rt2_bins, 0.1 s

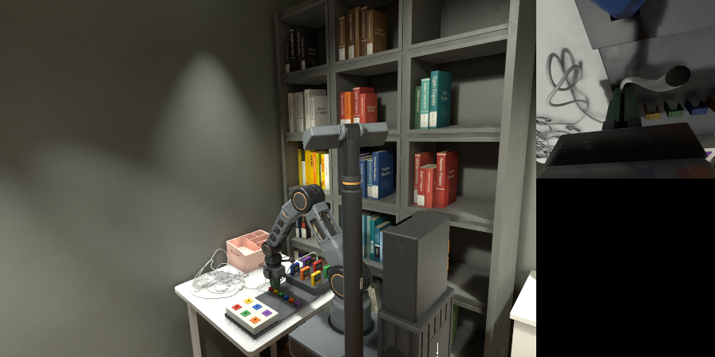R 459 -8 32, 0 -2 -100, -100 0 0, 3. Base. Camera -495 832 762, 74 -65 -18, -67 -74 -6

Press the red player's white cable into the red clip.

0 128 128 128 126 129 126 208 128 128 128
